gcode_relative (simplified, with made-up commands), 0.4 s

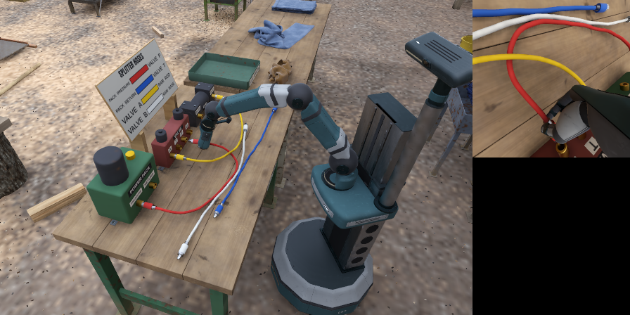R 588 -343 880, 10 -72 -68, 39 66 -64, 1, tips 14 36 124, 16 59 125, 6 45 62. Base. Camera 715 839 1872, -18 -71 -68, -97 24 0

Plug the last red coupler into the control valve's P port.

G91 G1 X12.4 Y-6.8 Z0.1 A-0.3 B-0.2 C-1.0 S0.2
